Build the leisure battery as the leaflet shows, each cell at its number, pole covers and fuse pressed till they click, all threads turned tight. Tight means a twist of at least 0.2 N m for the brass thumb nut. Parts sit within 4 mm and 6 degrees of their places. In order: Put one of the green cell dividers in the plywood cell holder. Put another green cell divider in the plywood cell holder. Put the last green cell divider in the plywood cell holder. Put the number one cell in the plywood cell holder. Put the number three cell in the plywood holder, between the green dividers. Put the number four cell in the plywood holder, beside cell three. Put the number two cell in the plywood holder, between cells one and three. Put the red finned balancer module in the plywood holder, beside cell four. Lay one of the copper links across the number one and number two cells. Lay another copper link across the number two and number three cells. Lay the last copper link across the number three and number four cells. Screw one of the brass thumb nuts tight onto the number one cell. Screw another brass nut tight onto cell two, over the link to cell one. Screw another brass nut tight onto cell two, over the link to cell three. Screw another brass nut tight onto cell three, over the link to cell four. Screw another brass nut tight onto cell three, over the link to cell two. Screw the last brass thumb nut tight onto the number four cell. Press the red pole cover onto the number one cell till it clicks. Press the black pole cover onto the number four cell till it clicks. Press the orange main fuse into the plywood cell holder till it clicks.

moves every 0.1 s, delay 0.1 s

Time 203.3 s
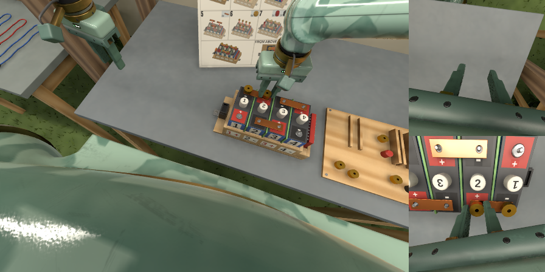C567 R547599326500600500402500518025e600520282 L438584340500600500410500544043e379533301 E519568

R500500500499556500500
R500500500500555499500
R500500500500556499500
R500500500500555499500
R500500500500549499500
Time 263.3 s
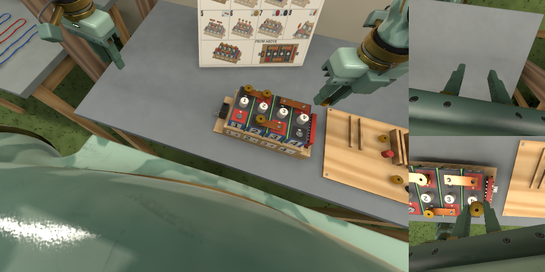C567 R572583310500600499600500506023e623527259 L438584340500600500410500544043e379533300 E519568

R477504521501448501500
R479508520500452501500
R484517515500463500500
R490525509501477500500
R496522503501490500500
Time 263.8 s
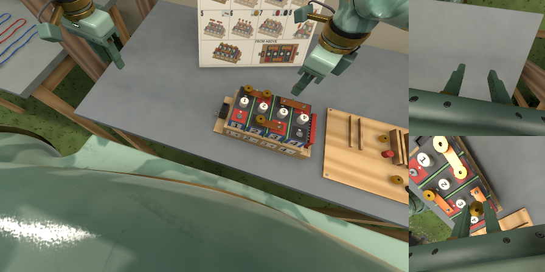C567 R561587321500600499560501580023e614536272 L438584340500600500410500544043e379533300 E519568

R499514500
hold
R500501500500500500500
hold
hold
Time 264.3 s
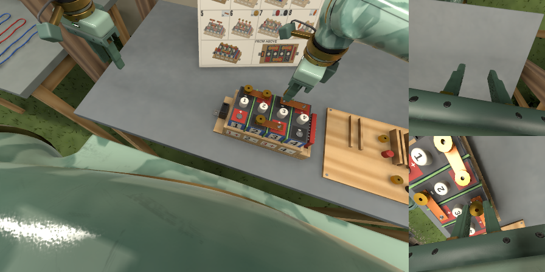C567 R560593322500600500552500585023e613542272 L438583340500600500410500544043e379533300 E519568

R501502499
R502506499
R502509499
R501509499
R500507499
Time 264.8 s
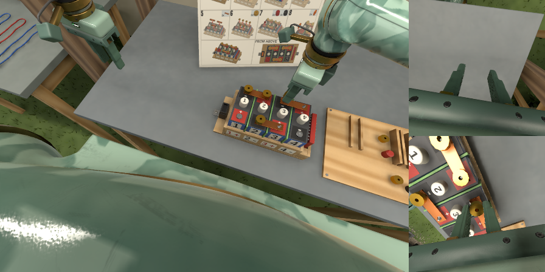C567 R561596322500600500552500585023e613543272 L438584340500600500410500544043e378533300 E519568

R500505499
hold
hold
R500500500500516500500
R500501500501534500500
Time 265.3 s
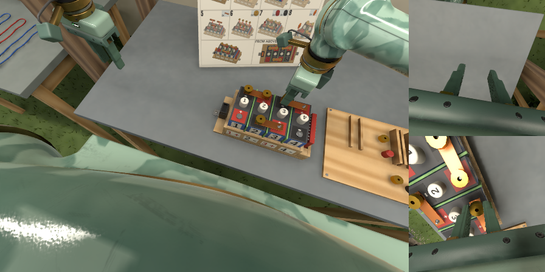C567 R561598321500600500553500585023e613545271 L438584340500600500410500544043e379533300 E519568

R499501500501547500500
R499501500500553500500
R499501500500557500500
R499501500500558500500
R499501500500557500500
